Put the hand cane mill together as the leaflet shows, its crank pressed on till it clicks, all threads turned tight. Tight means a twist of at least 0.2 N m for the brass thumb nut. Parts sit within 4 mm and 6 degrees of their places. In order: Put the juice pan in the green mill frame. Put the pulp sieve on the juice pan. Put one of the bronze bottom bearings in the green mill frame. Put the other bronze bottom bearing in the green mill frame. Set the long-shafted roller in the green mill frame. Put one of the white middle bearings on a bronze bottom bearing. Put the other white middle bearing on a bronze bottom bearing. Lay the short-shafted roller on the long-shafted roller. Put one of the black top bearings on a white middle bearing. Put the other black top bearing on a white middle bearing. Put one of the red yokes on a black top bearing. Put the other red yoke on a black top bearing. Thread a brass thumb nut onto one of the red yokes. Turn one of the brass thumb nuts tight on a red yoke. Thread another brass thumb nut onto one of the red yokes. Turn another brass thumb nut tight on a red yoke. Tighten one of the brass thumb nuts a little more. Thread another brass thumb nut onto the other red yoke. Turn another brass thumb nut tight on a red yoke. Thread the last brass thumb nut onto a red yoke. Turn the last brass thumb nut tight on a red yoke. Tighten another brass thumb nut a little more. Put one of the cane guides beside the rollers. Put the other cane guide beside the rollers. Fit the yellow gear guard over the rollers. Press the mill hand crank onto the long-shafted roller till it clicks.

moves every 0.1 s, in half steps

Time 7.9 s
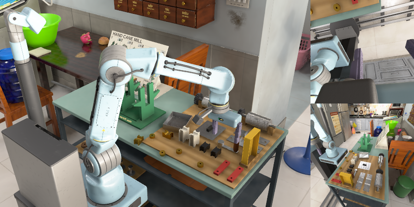C531 R548682490499600500577501436072e469612485

hold
R500494500
R500482500e500482500
R500466500e500464500
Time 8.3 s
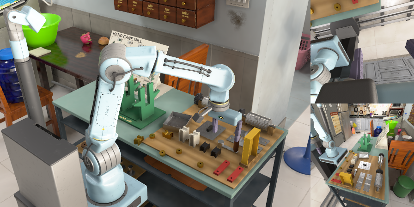C531 R548679490499600500577501436072e469611485

R500452500e500456500
R500450500e498458502
R500452500e498458502
R500460500e500460500
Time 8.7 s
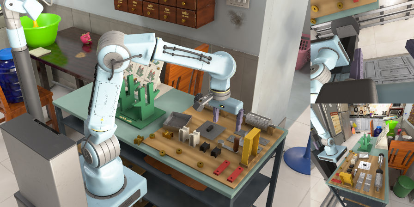C531 R548670490499600500576501436072e469602485

R500462500e500460500
R500472500e502462498
Re503474496
hold
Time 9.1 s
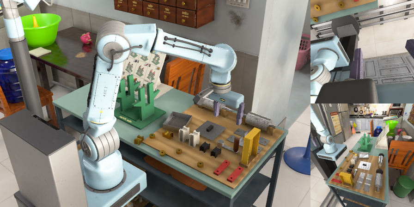C531 R548664490499600500576501436072e469594485

R500500500
hold
hold
R494512523500508502460
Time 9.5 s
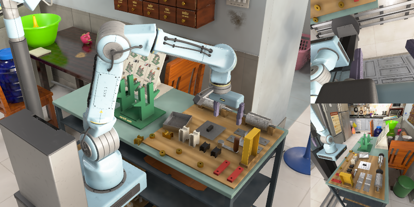C531 R548664490499600500577501436072e469594485

R488526551502516502460
R484540574501522504460
R480546588501528504460
R478552596503532505471
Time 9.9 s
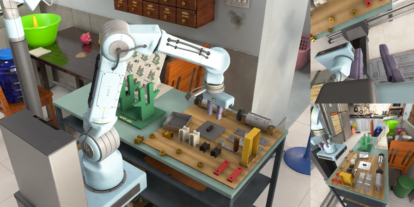C531 R544673508496600501563503422022e471594488

R476550595503532507500
R477550593501530506500
R478550596501530506500
R476550595501532506500
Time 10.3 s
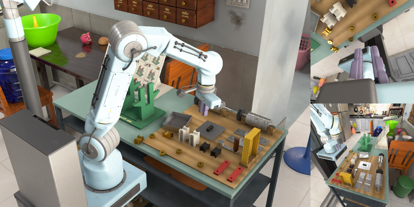C531 R539684529492600503543506410015e479596491

R479550594501532506500e550518518
R479550594501530506500e553520523
R478550596501530506500e553522533
R476548595499530506500e552524543
